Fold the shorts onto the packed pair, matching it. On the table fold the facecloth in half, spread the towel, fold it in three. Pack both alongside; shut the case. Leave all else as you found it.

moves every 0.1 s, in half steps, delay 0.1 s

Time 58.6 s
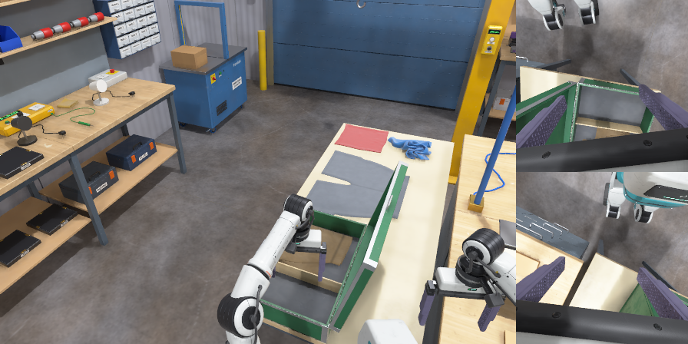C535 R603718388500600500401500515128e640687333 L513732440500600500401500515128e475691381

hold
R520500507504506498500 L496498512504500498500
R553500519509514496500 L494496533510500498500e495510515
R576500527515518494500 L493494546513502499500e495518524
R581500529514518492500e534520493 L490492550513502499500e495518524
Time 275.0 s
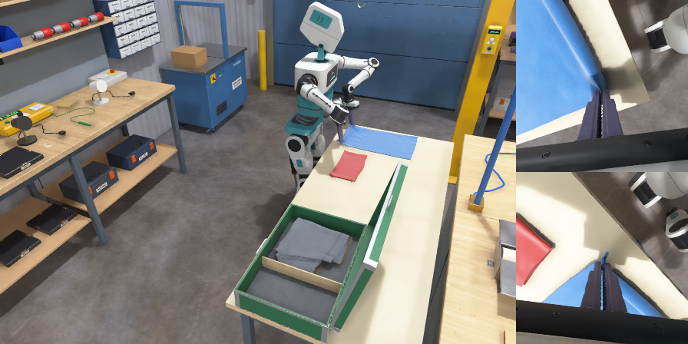C535 R621826798518598490484513598004e600744731 L651826852519598490433520571004e690741910

hold
hold
hold
R498508501502500504500 L498506501502498506500
R498514501502502506512 L498512501503498507512
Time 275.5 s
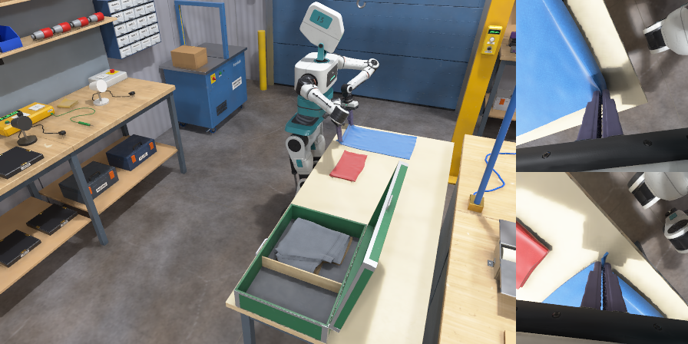C535 R621826798518598490484513598004e601745732 L650826853519598490433520571004e690742910

R496510502504500505500 L496510502503500507500
R494502502504498505528 L495502504504500505528
R494496502503500507500 L493496505504500505500
R493490503503500507512 L493490505503500507540
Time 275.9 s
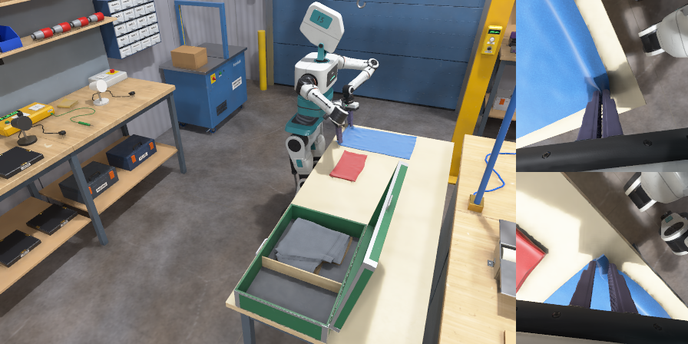C535 R620828799514599493484510598031e599745731 L650828853514599493431515571004e690742911

R492480501505500507500 L494480507504500509500e503474507
R491470499505500507500 L495470509506500508500
R493462499503500507500 L497462503505500507500
R500456500502500506500 L501458502502500506500
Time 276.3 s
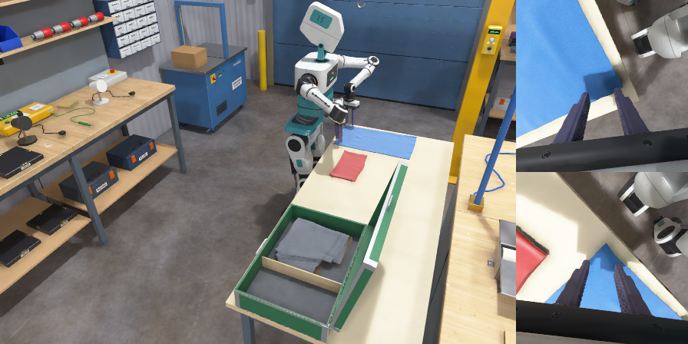C535 R618824799509600496484506598043e598742729 L648824855509600496431509572044e690737912

R502456499502500504500 L503456501502500506500
R501458497502502504500 L502456499
R505466496502514504500 L507466495501498502500
R509476496503528503500 L510476494499496503500
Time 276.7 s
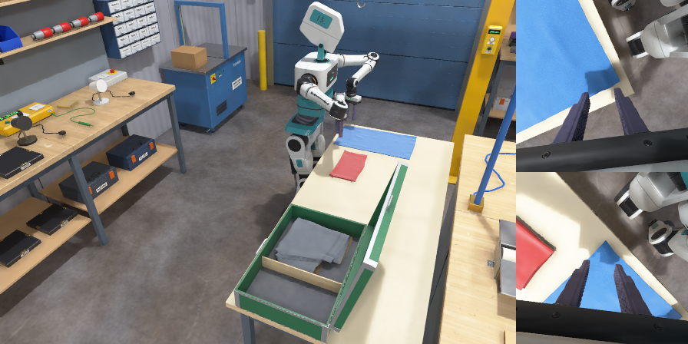C535 R618814799505600497484504599043e598736728 L648814855505600497430505572044e691731914

R511480495503534503500 L512480493499496503500
R512482493503534503500 L510482494499496503500
R512482493503534501500 L510482494499496503500
R511480495503534501500 L510480494499494503500
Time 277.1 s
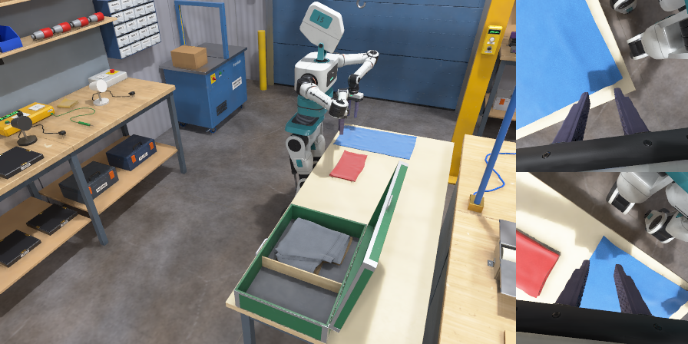C535 R620810797503600499507501600043e596734727 L651809854503600497428504570044e690728917

R512480497503534501500 L511480495498494501500
R511482495503534501500 L512482493498496501500
R511482495503534501500 L510482494499496503500
R511480495504534500500 L512480493499494503500
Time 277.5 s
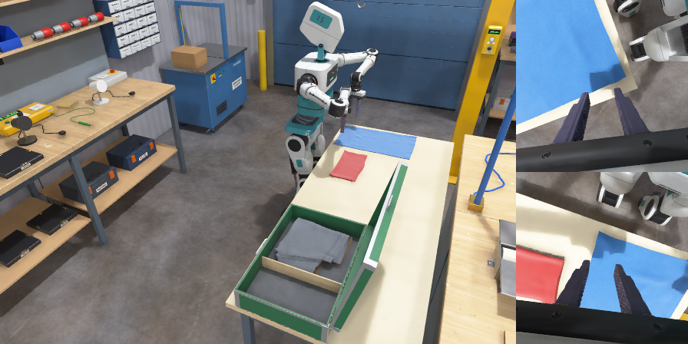C535 R623805796502600500533499595043e595733726 L653805852502600496426504567044e690725919

R511480495505534502500 L512480493
R513482495503534503500 L510482494498496501500
R511482495503534501500e497488499 L510482494499494503500
R512480497503534501500e496482495 L510480494499494503500
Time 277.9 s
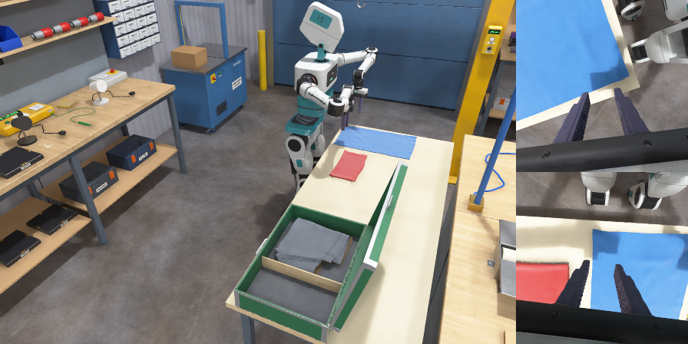C535 R625801795501600503553497585043e594731725 L655801851501600495424504565044e689723920

R511480495503534501500e497488499 L510480494499496503500e497484503
R511482495503534501500e494496496 L512480493498496501500
R511482495503534503500e494494496 L512482493498496501500e497490503
R511482495503534503500e494490496 L510482494499496503500e498494505
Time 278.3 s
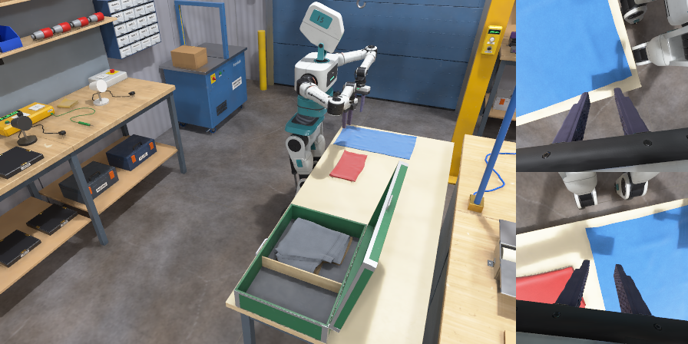C535 R628797794501600504576496565043e593729725 L658797849499600494421503561044e689720922

R513480495503534501500 L510482494499494503500
R513480495503534501500 L510480494499494503500
R511482495504534500500 L510480494499496503500
R512480497504534500500 L512480493498496501500
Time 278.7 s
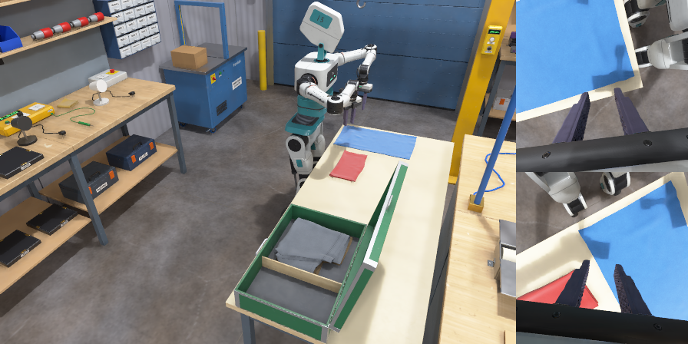C535 R630792793501600507590496543043e592727724 L660792848498600493419502558044e688719923

R514480497503534501500 L510482494498494501500
R513482495503534501500 L510482494499494503500
R511482495503534501500 L510480494499496503500
R513480495503534501500 L510480494498496501500
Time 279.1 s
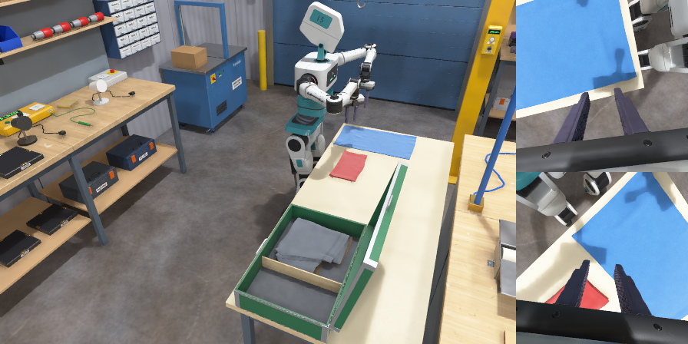C535 R633788792502600509598496518043e591725724 L662788846496600492416502555044e688718923

R513480495503534503500 L510482494498496501500
R511480495503534503500 L512482493497496503500
R511482495503534501500 L512480493499496503500
R513482495503534501500 L510480494499494503500
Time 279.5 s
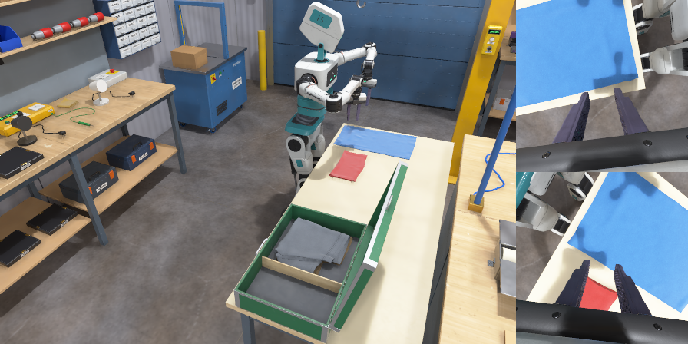C535 R636784791503599510600497492043e590723723 L665784845495599490415501552044e687716924

R513480495504534500500 L510480494498494501500
R513480495504534500500e493484499 L510482494498496501500
R511480495503534501500 L510482494499496503500
R511482495503530501500 L510482494499496503500
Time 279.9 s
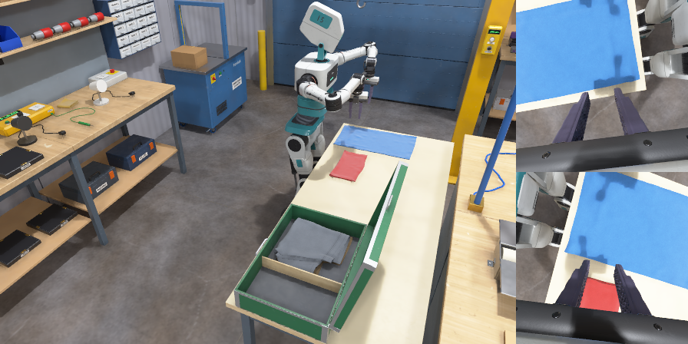C535 R638780790506599512594499466043e589721723 L667780843494599489413501549044e687715924

R508490499503518501500 L507488497
R502496499 L502496499500498500500
hold
R500500500
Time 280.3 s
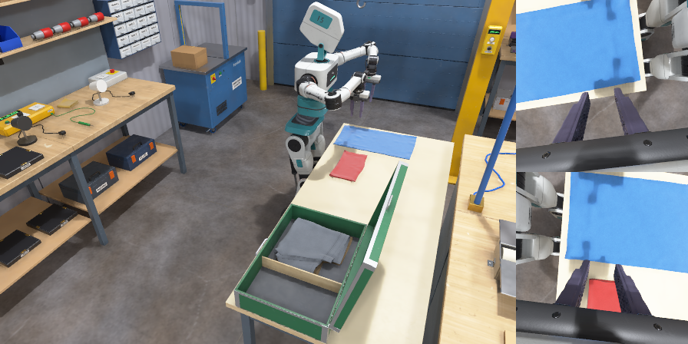C535 R640777790507599513588500453043e589719723 L669777843493599488412500547044e687714924

R498506501500500500496 L498506501500500500496
R485526506 L485526506
R472550511 L472550511e500516506
R467560516 L465560515e500516511
